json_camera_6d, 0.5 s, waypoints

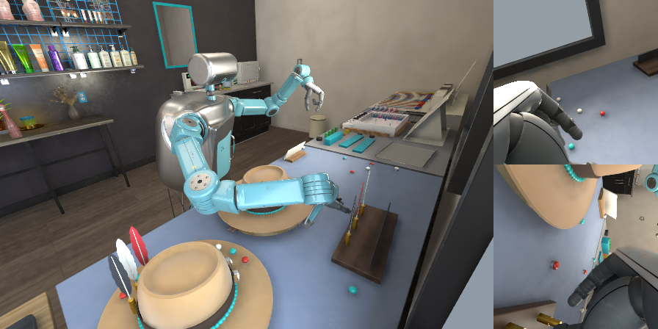R 296 127 681, 79 51 33, -12 -40 91, 14, tips 15 26 124, 15 67 126, 7 43 75. L 338 -288 1138, -18 98 9, -83 -20 52, 18, tips 15 -23 124, 15 -70 125, 6 -43 74. Base. Camera 1320, -6 -90 -44
{"right": {"position": [0.296, 0.127, 0.681], "rotation": [-0.596, 0.760, 0.259, -0.118, -0.402, 0.908], "gripper": 0.014, "thumb": [0.015, 0.026, 0.124], "index": [0.015, 0.067, 0.126], "middle": [0.007, 0.043, 0.075]}, "left": {"position": [0.338, -0.288, 1.138], "rotation": [-0.527, -0.022, -0.850, -0.831, -0.197, 0.520], "gripper": 0.018, "thumb": [0.015, -0.023, 0.124], "index": [0.015, -0.070, 0.125], "middle": [0.006, -0.043, 0.074]}, "base": [0.000, 0.000, 0.000]}

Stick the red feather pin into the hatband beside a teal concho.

{"right": {"position": [0.306, 0.150, 0.670], "rotation": [-0.594, 0.744, 0.305, -0.075, -0.429, 0.900], "gripper": 0.013, "thumb": [0.015, 0.026, 0.124], "index": [0.015, 0.066, 0.125], "middle": [0.006, 0.043, 0.074]}, "left": {"position": [0.338, -0.288, 1.138], "rotation": [-0.527, -0.022, -0.850, -0.831, -0.197, 0.520], "gripper": 0.019, "thumb": [0.015, -0.023, 0.124], "index": [0.015, -0.070, 0.125], "middle": [0.006, -0.043, 0.074]}, "base": [0.000, 0.000, 0.000]}
